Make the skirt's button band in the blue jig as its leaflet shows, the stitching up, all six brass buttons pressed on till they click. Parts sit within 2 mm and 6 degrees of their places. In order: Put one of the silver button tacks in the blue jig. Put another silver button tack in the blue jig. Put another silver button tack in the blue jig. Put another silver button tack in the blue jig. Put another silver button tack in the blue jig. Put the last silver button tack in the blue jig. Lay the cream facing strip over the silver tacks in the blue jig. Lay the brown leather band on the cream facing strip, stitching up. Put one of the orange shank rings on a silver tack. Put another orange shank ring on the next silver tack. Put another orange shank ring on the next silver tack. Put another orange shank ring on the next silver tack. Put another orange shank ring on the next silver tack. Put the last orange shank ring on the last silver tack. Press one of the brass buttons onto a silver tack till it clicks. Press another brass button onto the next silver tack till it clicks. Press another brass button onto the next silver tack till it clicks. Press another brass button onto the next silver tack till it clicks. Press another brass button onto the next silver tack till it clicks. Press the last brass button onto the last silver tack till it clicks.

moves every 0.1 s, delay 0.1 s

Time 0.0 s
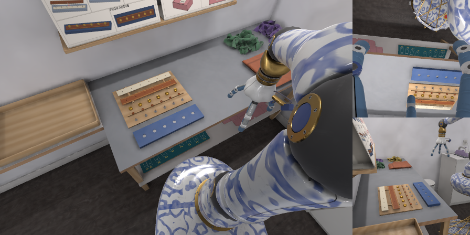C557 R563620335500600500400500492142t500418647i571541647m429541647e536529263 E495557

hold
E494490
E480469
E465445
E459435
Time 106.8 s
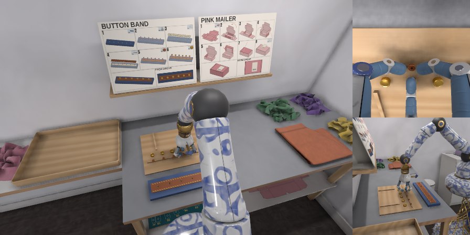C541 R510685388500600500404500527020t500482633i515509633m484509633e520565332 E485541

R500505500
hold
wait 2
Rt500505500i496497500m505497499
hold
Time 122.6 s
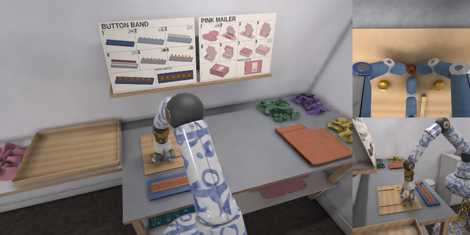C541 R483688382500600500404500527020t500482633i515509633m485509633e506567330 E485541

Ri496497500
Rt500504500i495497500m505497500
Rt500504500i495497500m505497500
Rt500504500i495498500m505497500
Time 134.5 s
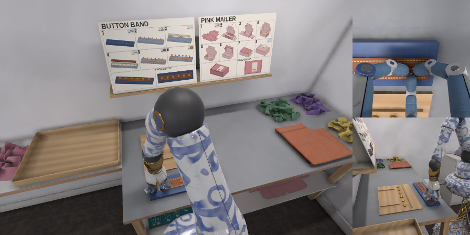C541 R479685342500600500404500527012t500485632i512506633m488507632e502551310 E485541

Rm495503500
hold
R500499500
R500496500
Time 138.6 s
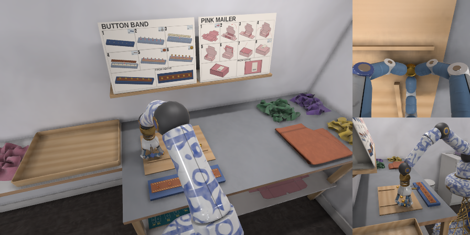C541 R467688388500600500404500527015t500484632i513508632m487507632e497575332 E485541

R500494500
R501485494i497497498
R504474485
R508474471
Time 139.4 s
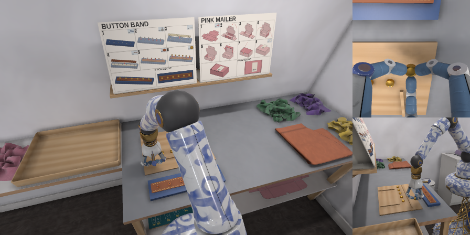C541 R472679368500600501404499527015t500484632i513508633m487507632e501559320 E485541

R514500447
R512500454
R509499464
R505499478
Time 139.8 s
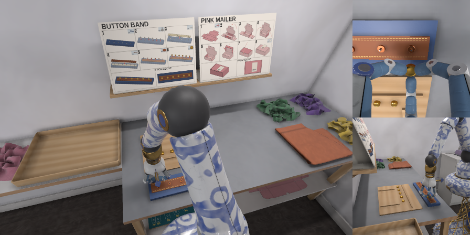C541 R477679349500600501404499527015t500483632i513508633m487507632e504550310 E485541

hold
R501500498i497497497m502499499
hold
R500500500
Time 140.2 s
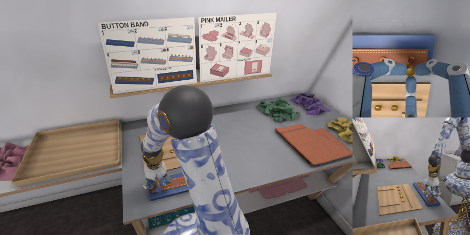C541 R479679343500600500404500527015t500483632i513508633m487507632e504548307 E485541

R500502499
R500505496
R501506496
R500505498
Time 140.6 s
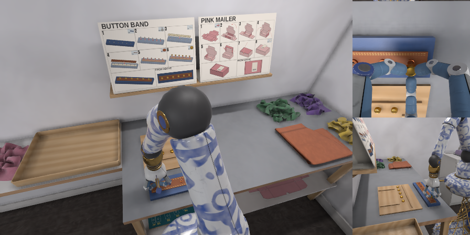C541 R479680342500600500404500527015t500484632i513508632m487507632e504548307 E485541

R500505499
R500505500
R500504500
R500505500
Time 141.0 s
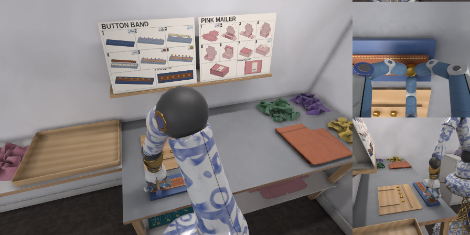C541 R479682342500600500404500527015t500484632i513508632m487507632e503550308 E485541

R500506500
R500507500
R500508500i496497498
R500510500i495497498
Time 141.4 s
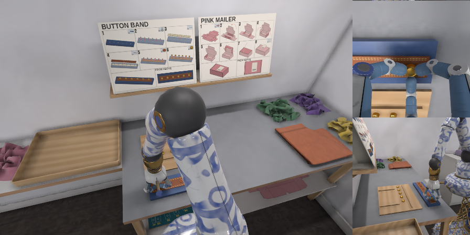C541 R478684342500600500404500527015t500484631i513508632m487507631e502551310 E485541

R500510500m504498499
R500510500500500500500
R500507500
R500502500
R500500500
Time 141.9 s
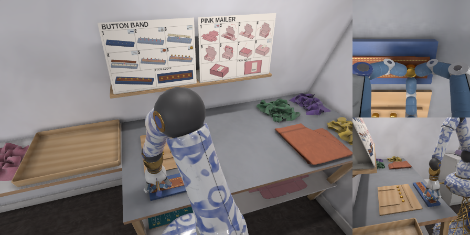C541 R478684342500600500404500527016t500483630i513508631m487507630e502551310 E485541

hold
hold
R501501500
hold
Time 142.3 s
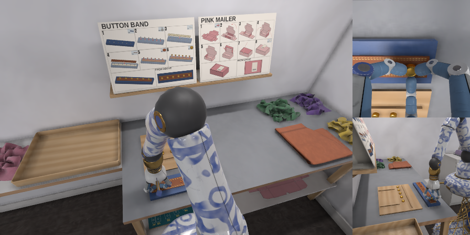C541 R478684342500600500404500527015t500484632i513508632m487507632e502550309 E485541

Rt500502499i497498499m502499499
Rt500500499i499500500m500499500
Rt500499500i501500500m499500500
Rt500498500i502501500m498501500
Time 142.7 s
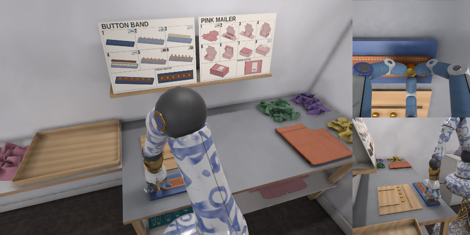C541 R479684342500600500404500527015t500483632i513508632m487507632e502550309 E485541

Rt500497500i503502500m497502500
Rt500496500i503502500m497502500
Rt500496500i504502500m497502500
Ri503502500m497502500
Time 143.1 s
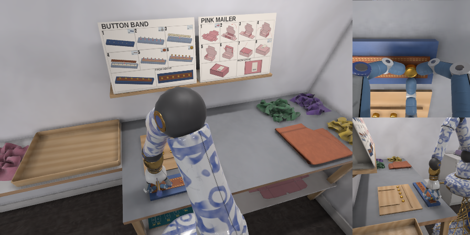C541 R479684342500600500404500527022t500480632i516509632m484509632e502551310 E485541

Rt500499501i503502501m497502501
hold
R500498500t500500501
R500494500
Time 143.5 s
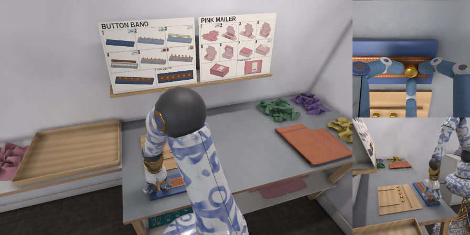C541 R479684342500600500404500527028t500478632i519511632m481511632e502551310 E485541

R500492509
R501491526
R501493542e502509514
R502497552
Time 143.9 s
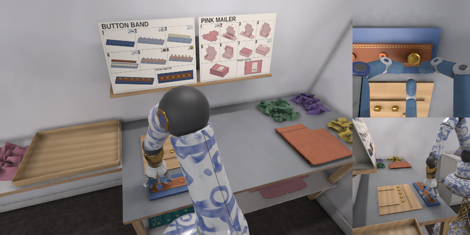C541 R479681347500600500404500527028t500478633i519511633m481511632e504550310 E485541

R502500557
R502501559
R502501556
R502501554
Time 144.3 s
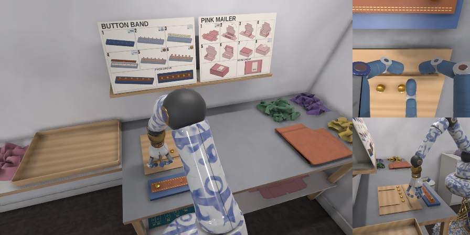C541 R480680373500600499404500527028t500478633i519511633m481511632e504558321 E485541

R502503547
R501505534
R500505520
R500503508
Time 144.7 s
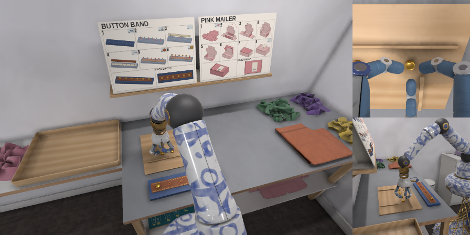C541 R481681390500600499404500527028t500478633i519511633m481511632e505568331 E485541

hold
hold
hold
R500505499
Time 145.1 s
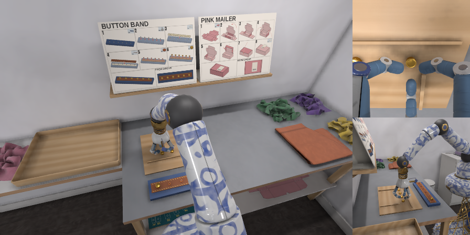C541 R481682391500600500404500527028t500478633i519511633m481511632e505570332 E485541

R501511499
R501514499
R501512500
R500509500
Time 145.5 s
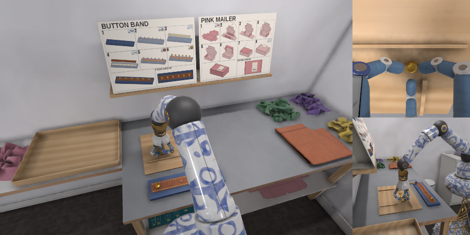C541 R481686391500600500404500527028t500478633i519511633m481511632e505571333 E485541

R500505500
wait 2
R500500500
hold
Rt500503500i498499500m502499500
Rt500505500i496497500m504498500
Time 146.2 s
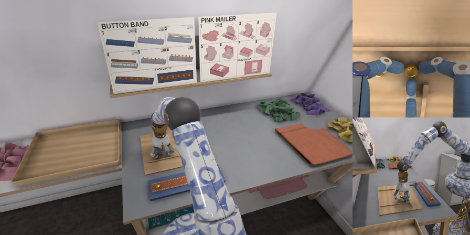C541 R481688391500600500404500527028t500478633i519511633m481511632e504573334 E485541

Rt500505500
Rt500504500i496497500m504498500
Rt500504500i495498500m504498500
Rt500504500i495498500m504497500
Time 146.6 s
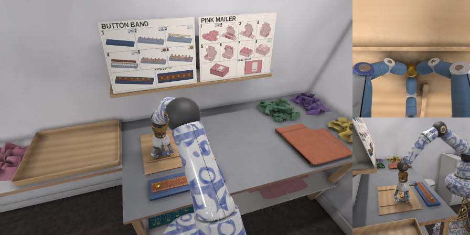C541 R481688391500600500404500527019t500483633i515508633m485509633e504573334 E485541

Rt500501500i498499500m504497500
Rt500501498i497499498m502499498
Rt500502497i495497496m505497496
Rt500503497
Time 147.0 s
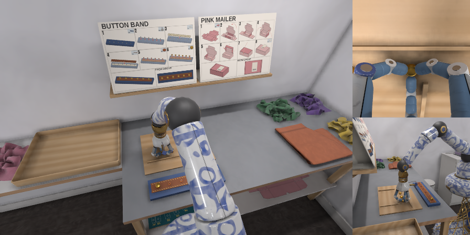C541 R481688391500600500404500527015t500485633i514508634m486508634e504573334 E485541

Rt500502498i496498497m504498497
R500496500t500502499i497498498m503499498
R501490498
R503479490
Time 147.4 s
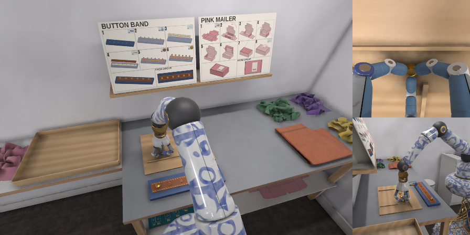C541 R481688391500600500404500527015t500484632i513507633m486507633e504572334 E485541

R505472480
R509478464
R512489451
R514497445t500503498i496498497m504498497
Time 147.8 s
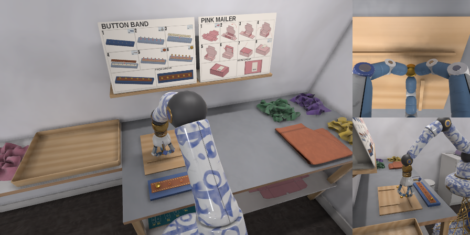C541 R483679383500600501404499527015t500484633i513507633m486507632e507562326 E485541

R514499444i496497497
R514499445
R513499449
R510500459
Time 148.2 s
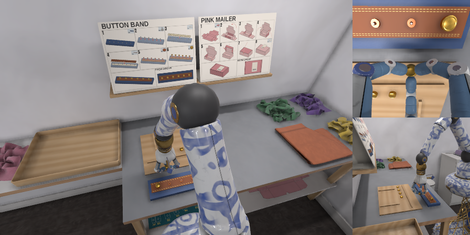C541 R489678360500600501404499527015t500484633i514507633m487507632e510551314 E485541

R507500472
R504500485
hold
hold
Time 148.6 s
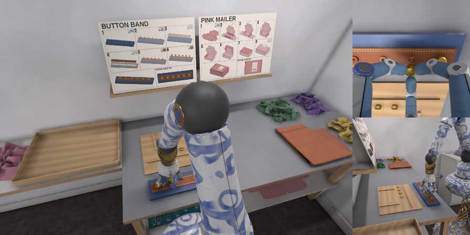C541 R492678347500600501404500527015t500484633i514507633m487507632e511547308 E485541

hold
R500503497
R501506495
R501507496
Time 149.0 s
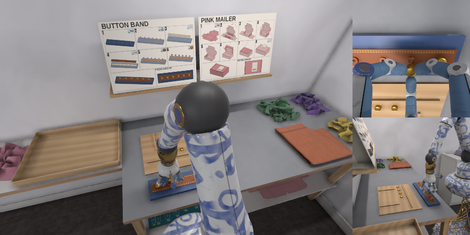C541 R492679346500600500404500527015t500484633i514507633m487507632e511547308 E485541

R500506499
R500505500
R500504500
R500505500
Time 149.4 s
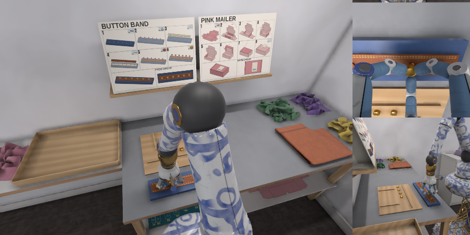C541 R492682345500600500404500527015t500484633i514507633m487507632e510548310 E485541

R500506500
R500507500
R500507500
R500509500
